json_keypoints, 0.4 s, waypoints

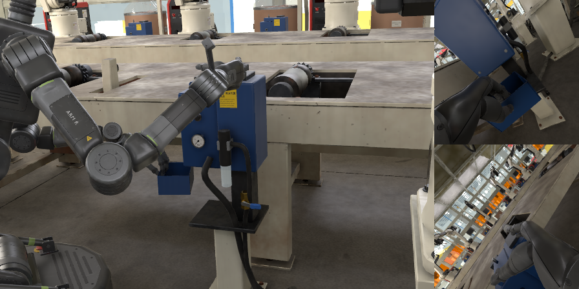R 606 -204 867, 10 99 4, 99 -10 3, 96, tips 15 -12 123, 21 106 124, 4 106 125, -13 107 122, -28 104 102. L 510 120 461, 31 -25 -92, -71 58 -40, 0, tips 17 -39 123, 24 -53 125, 4 -51 123, -12 -49 121, -26 -51 109. Camera 10 -1441 1059, 40 87 -30, 90 -44 -5
{"right": {"points": [594.3, -323.6, 862.1, 548.3, -198.5, 864.9, 663.7, -210.0, 868.4], "thumb": [14.9, -12.0, 123.1], "index": [21.1, 105.6, 124.2], "middle": [3.9, 106.3, 125.3], "ring": [-12.5, 106.7, 121.6], "little": [-28.1, 104.4, 102.2]}, "left": {"points": [473.0, 149.8, 570.8, 503.1, 125.4, 456.8, 517.3, 113.8, 464.8], "thumb": [17.0, -39.3, 123.4], "index": [24.2, -53.3, 125.1], "middle": [4.4, -51.1, 123.4], "ring": [-12.0, -48.8, 121.4], "little": [-26.0, -51.0, 108.9]}}

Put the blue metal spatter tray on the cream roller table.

{"right": {"points": [594.2, -323.6, 862.0, 548.3, -198.5, 864.8, 663.7, -210.0, 868.2]}, "left": {"points": [444.0, 175.2, 665.2, 479.7, 159.3, 551.3, 496.3, 151.6, 559.3], "thumb": [16.7, -65.7, 110.7], "index": [19.1, -34.9, 116.1], "middle": [4.9, -46.2, 120.6], "ring": [-11.5, -46.0, 120.1], "little": [-25.4, -49.4, 108.4]}}
